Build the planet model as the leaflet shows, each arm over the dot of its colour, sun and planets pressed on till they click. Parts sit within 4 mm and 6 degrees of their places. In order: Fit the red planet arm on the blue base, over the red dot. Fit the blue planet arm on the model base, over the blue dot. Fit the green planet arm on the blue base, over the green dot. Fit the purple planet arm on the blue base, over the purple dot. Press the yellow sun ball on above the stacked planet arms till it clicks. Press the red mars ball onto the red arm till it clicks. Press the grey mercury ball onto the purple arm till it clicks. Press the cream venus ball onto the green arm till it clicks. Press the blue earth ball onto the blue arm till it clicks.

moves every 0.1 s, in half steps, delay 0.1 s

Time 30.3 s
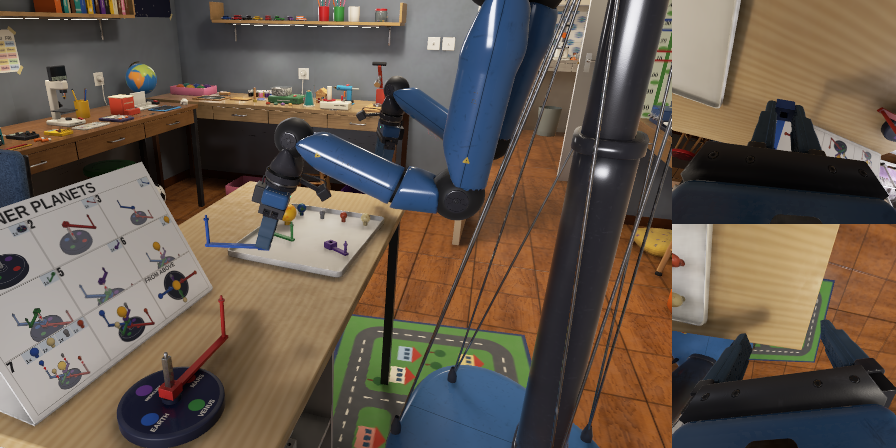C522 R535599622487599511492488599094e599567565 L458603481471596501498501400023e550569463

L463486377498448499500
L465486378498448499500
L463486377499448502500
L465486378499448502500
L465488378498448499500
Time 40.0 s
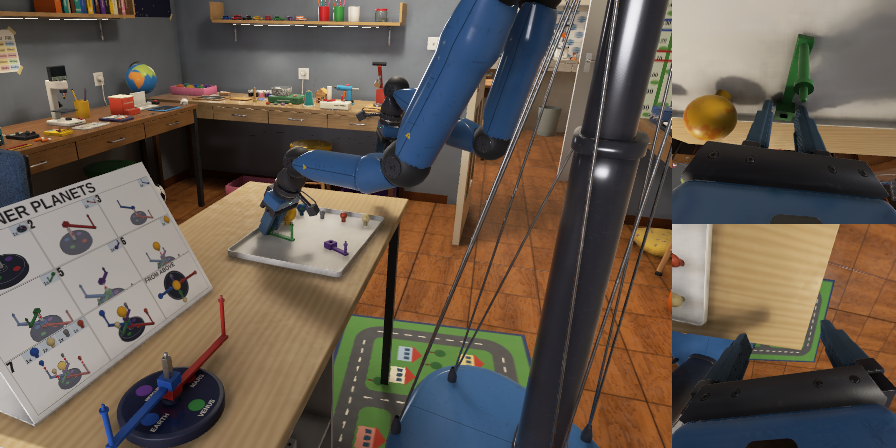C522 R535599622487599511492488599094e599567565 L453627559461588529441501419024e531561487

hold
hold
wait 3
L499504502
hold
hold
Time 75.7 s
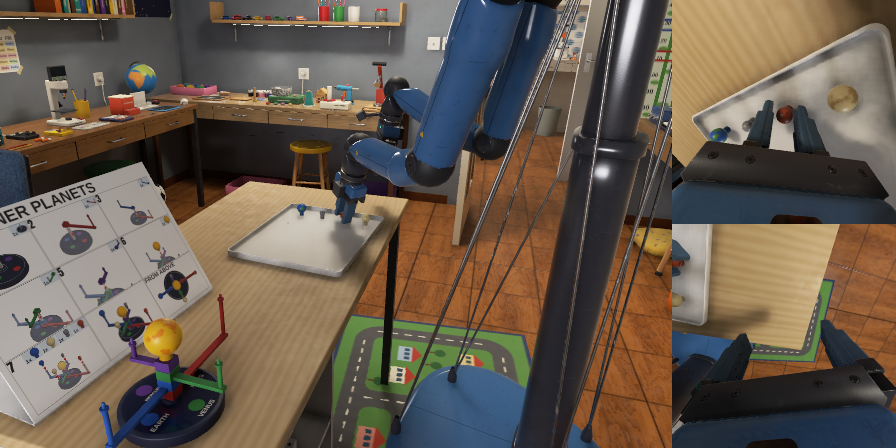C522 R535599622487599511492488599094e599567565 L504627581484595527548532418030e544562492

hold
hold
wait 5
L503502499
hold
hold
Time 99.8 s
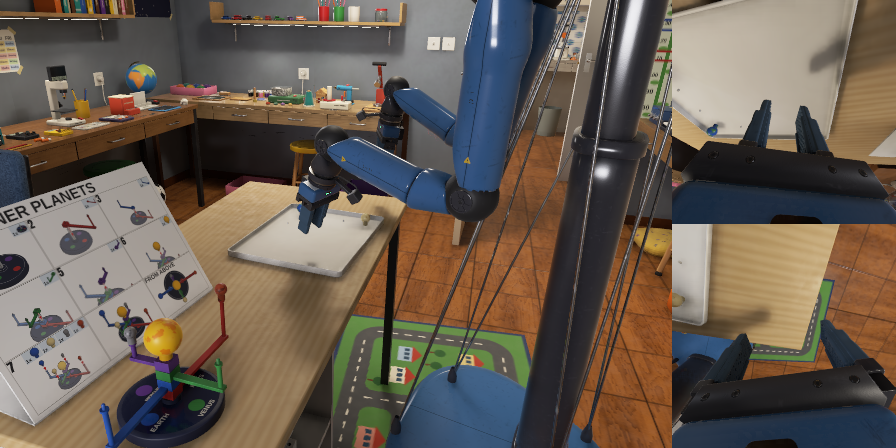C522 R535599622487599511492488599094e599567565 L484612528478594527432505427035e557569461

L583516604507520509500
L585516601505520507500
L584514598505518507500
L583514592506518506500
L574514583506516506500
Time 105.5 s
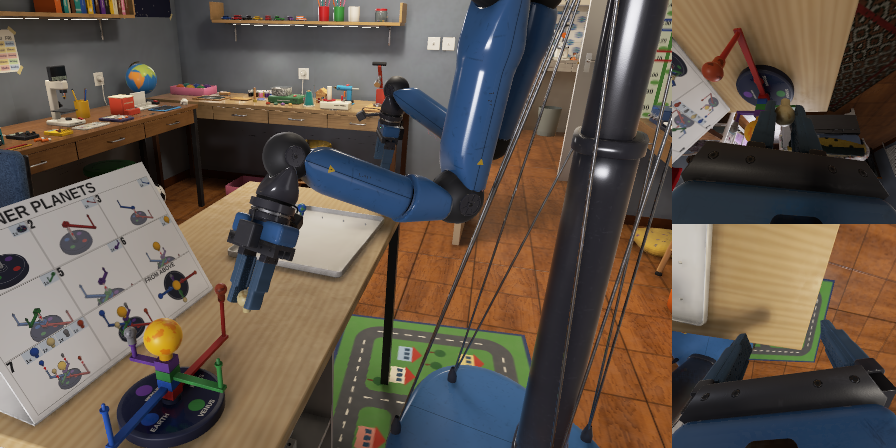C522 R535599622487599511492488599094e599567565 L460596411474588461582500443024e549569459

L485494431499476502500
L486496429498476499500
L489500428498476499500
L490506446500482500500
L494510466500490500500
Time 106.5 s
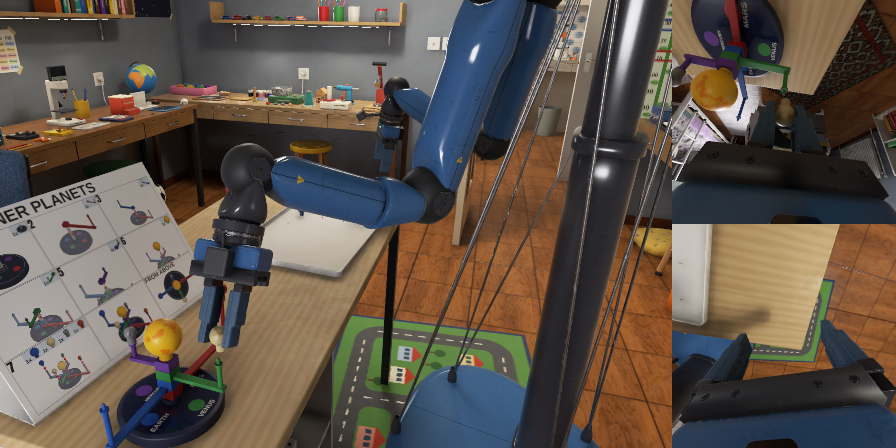C522 R535599622487599511492488599094e599567565 L456596388484588455595500467024e534565449

L497512498
L495520497499502502500
L497520498501502503500
L500514500501500503500
L503512499500500504500
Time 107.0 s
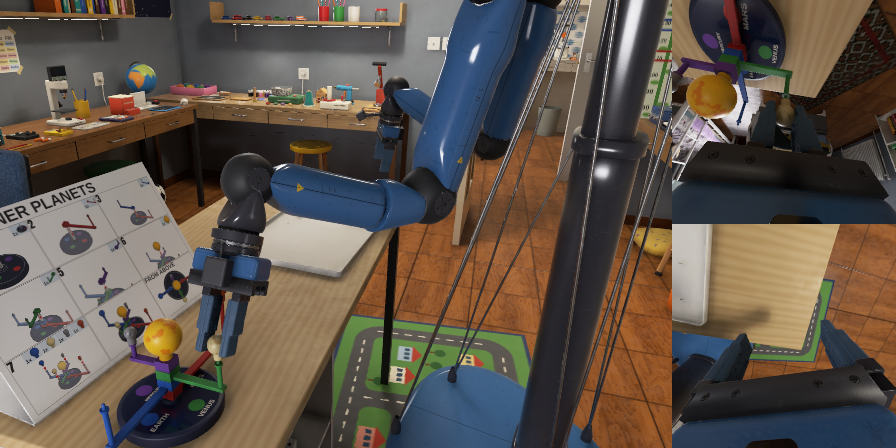C522 R535599622487599511492488599094e599567565 L455599388483588455594501467024e534565449

L503512499501500505500
L503510499502500504500
L503510499501500503500
hold
hold
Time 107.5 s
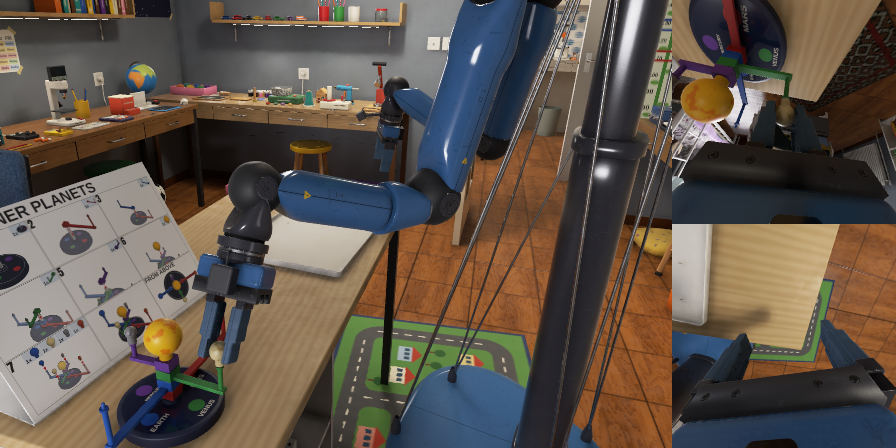C522 R535599622487599511492488599094e599567565 L455602388479587456594505467024e536566450

L500504500
hold
hold
L497508501501500503500
L495512501502500504500
L495514501502500504500
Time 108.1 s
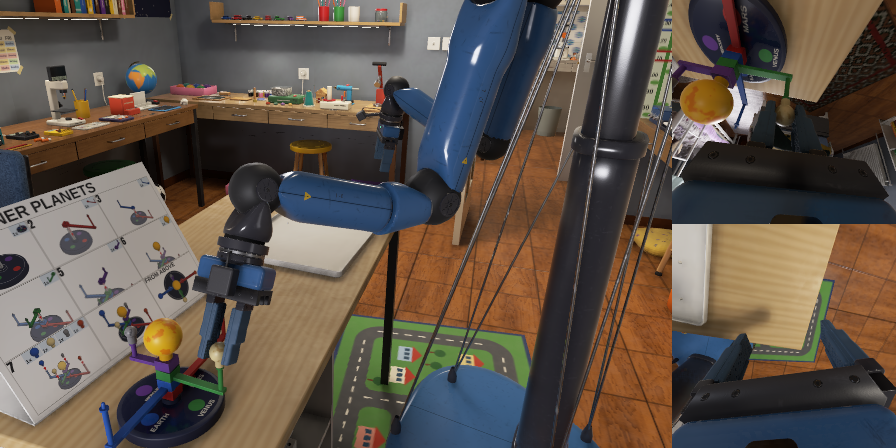C522 R535599622487599511492488599094e599567565 L455602387479587456594506467024e537566450

L492516502502500504500
L492518502502500504500
L492520502
L491520504
L489520503
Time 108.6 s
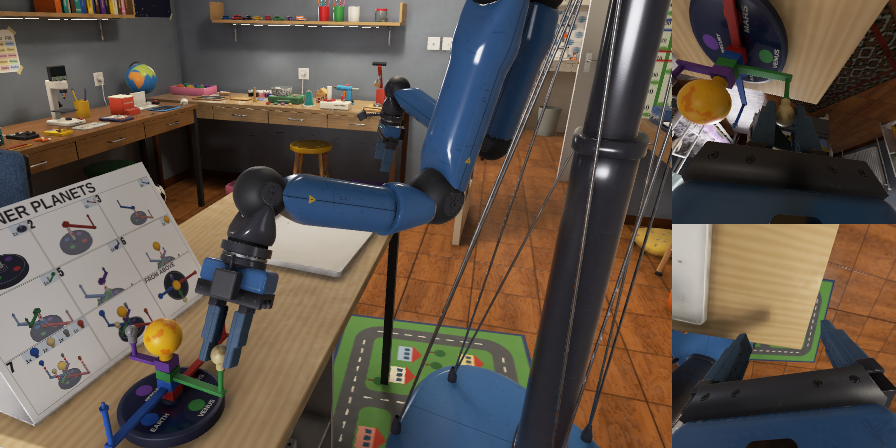C522 R535599622487599511492488599094e599567565 L456603387477587456594508468024e537566450

L489520503503502502500
hold
hold
hold
hold
L486520504
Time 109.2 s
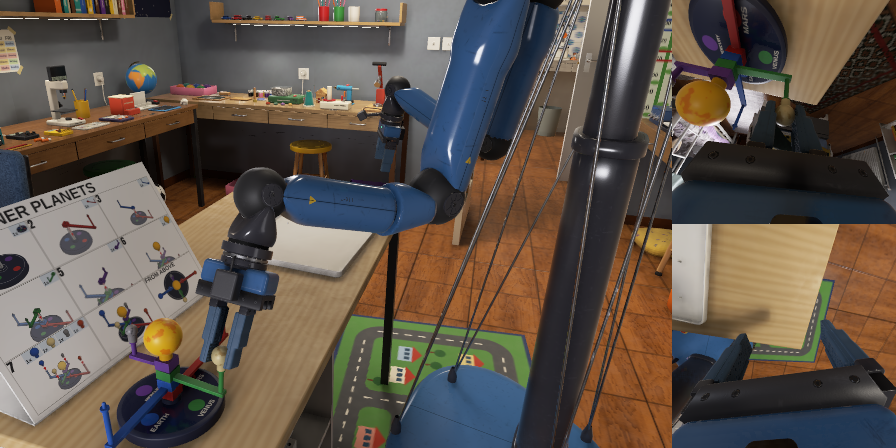C522 R535599622487599511492488599094e599567565 L456603388477587456594508468024e538566451

hold
hold
L490512501
L493506500502502501500
L495502501501502498500
L496498500499502497500
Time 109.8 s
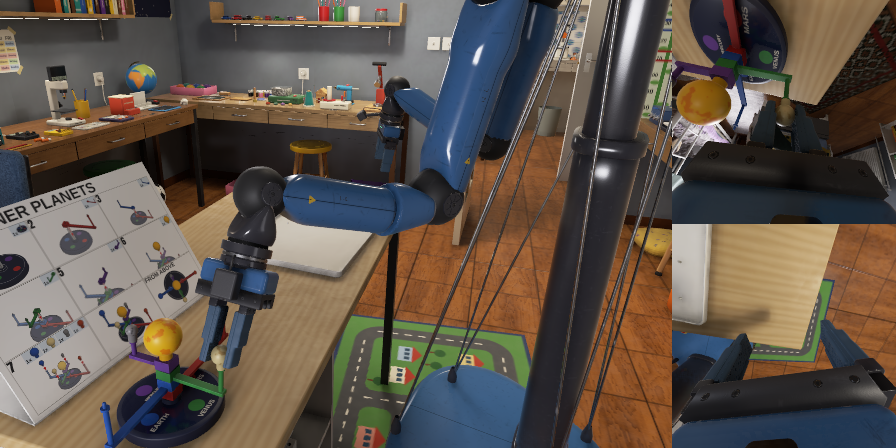C522 R535599622487599511492488599094e599567565 L456603388478587457594508468024e538566451

L494492503495502488500
L490484506493500480500
L493488505495498485500
hold
hold
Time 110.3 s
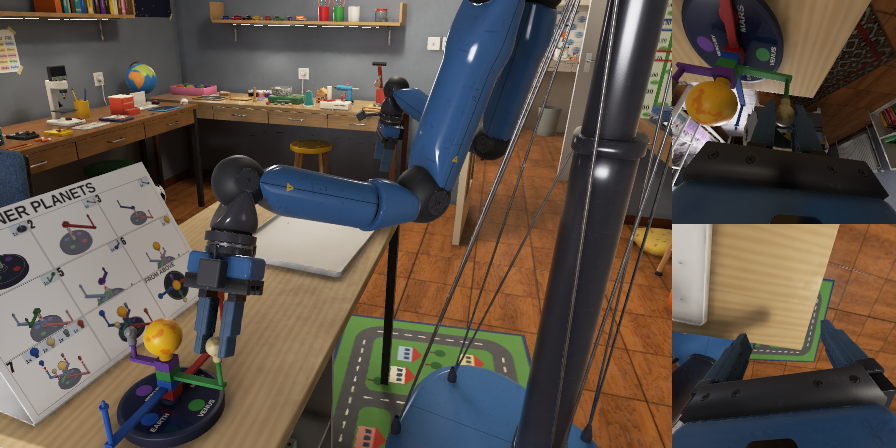C522 R534599622487599511492488599094e599567565 L454600388488587453595496468024e532565449

hold
hold
L503506499503500506500
L504508498504500509514
L504506498503500506500
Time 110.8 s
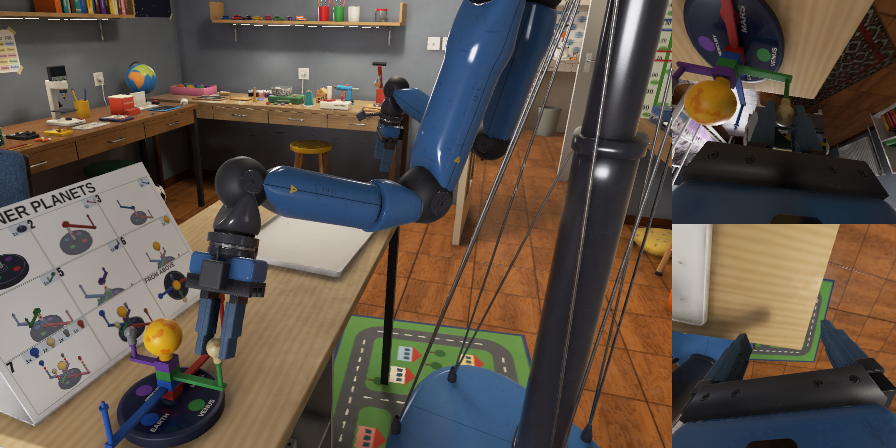C522 R535599622487599511492488599094e599567565 L455601388485588454595499468024e533565449

L503504499501500503500
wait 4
L500502500
hold
hold
L504482514500502500500
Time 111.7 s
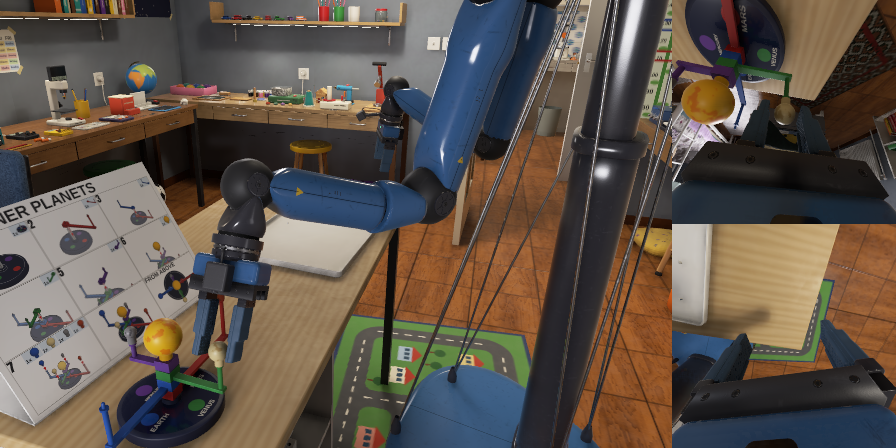C522 R535599622487599511492488599094e599567565 L455601388484588455595501468038e535565450

L509466528500504500500
L510472538501506498500
L508486546503508495500
L508500562504516493500
L509510579505522491500
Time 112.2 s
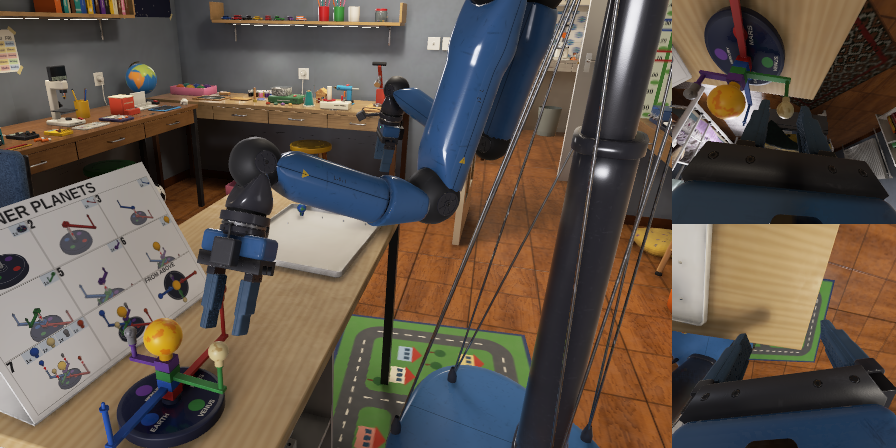C522 R535599622487599511492488599094e599567565 L457595396483588456593500464038e537566452

L511516604508528491500
L512518623509534489500
L514518631508538491500
L514518631508538491500
L514520631510538492500
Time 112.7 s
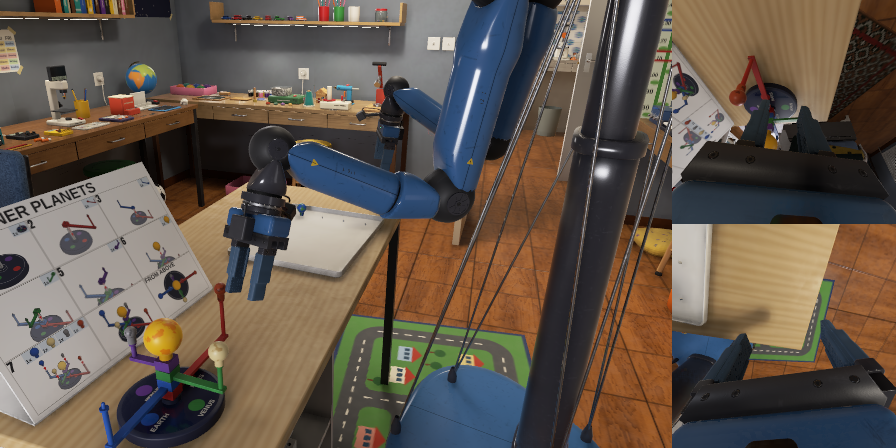C522 R535599622487599511492488599094e599567565 L460598426480592467579495438038e546568459

L514520631510538492500
L514518631509538493500
L514518631507540495500
L513518633509540496500
L513520633508540498500
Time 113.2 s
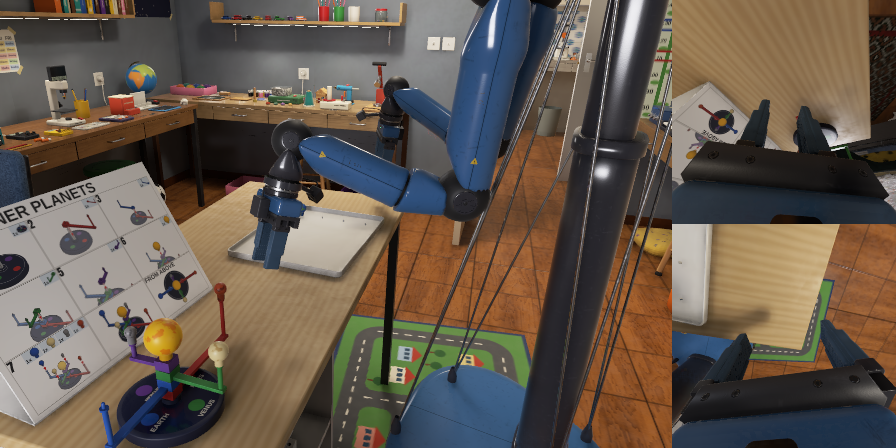C522 R535599622487599511492488599094e599567565 L463602462477595481551495414038e553569462

L514518631507540500500
L514518631507538500500
L513518633507538500500
L513518633508540502500
L513516633508540502500
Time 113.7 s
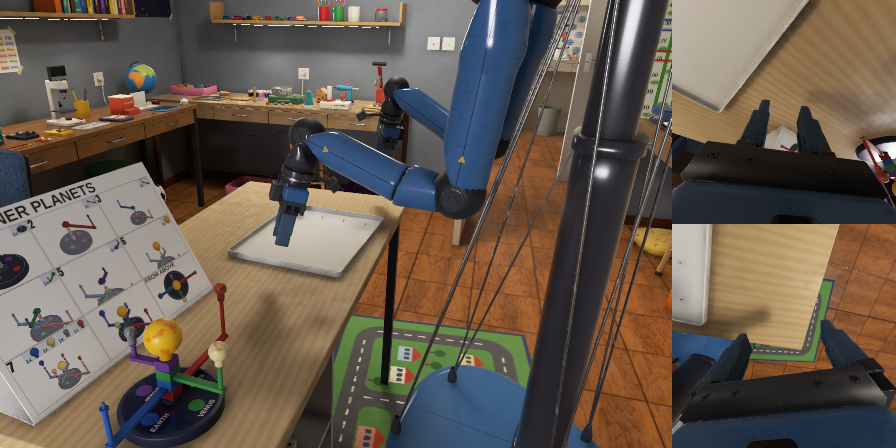C522 R535599622487599511492488599094e599567565 L467607499474596496515500401038e551569464

L513516633507540504500
L512516634506540506500
L512516634506540506500
L512516634507538509500
L513516633507538509500
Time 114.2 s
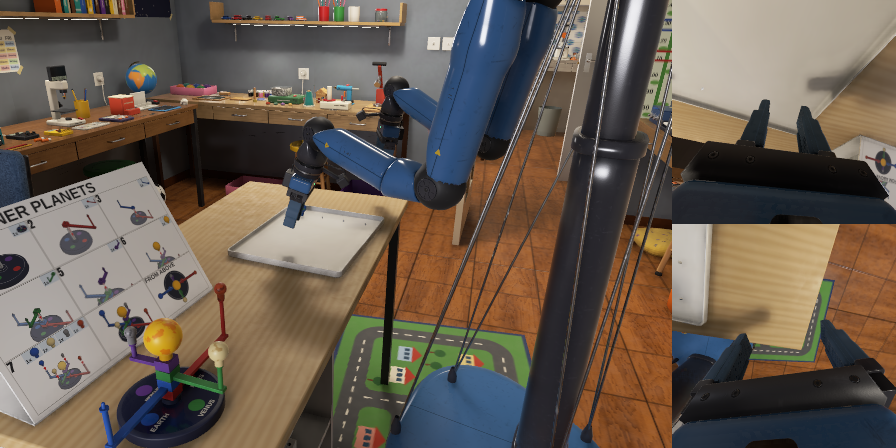C522 R535599622487599511492488599094e599567565 L471611536471595511477504403038e544567474

L513514633506538510500
L513514633505538512500
L512514630505538512500
L511514624506536513500
L511512608505530512500
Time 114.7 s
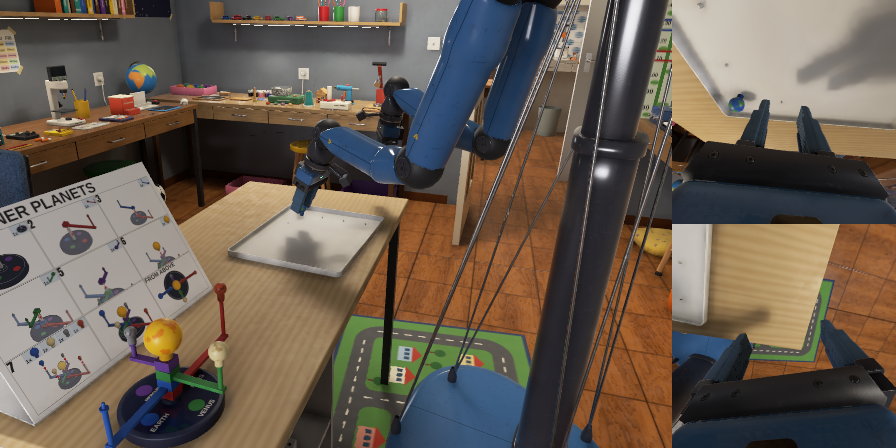C522 R535599622487599511492488599094e599567565 L474615572468591525444503417038e537562491

L508508586504524509500
L504504549503514506500
L500502516
hold
hold
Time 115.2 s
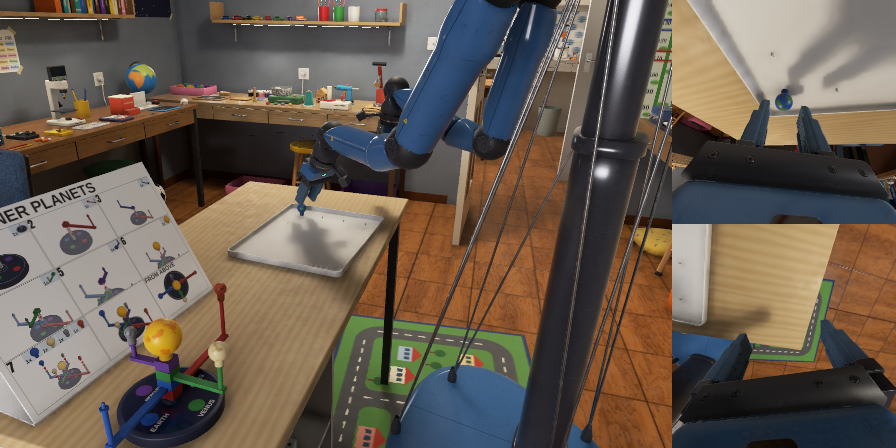C522 R535599622487599511492488599094e599567565 L477617591467588533430500429038e535556502

hold
hold
L493522508
L486544515
L486546515
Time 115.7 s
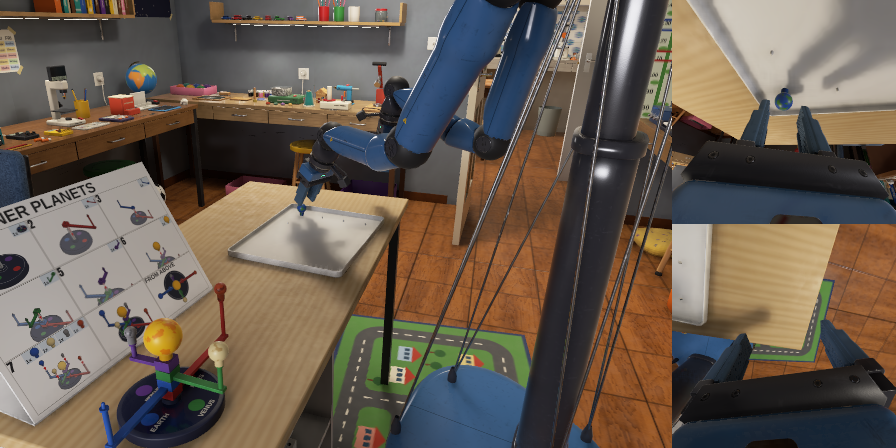C522 R535599622487599511492488599094e599567565 L476619591467588533430500429038e534555503

L487536514
L493520508
hold
hold
L501502498500500500479
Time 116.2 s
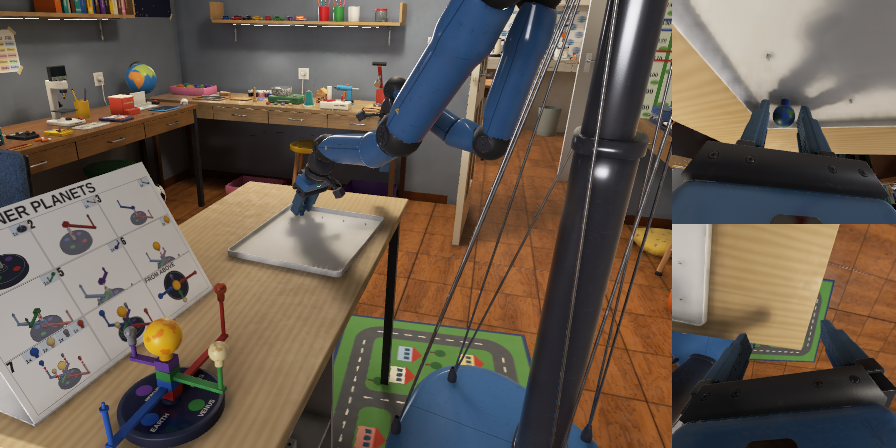C522 R535599622487599511492488599094e599567565 L473626594467588533430500429038e530551508

hold
hold
hold
hold
hold
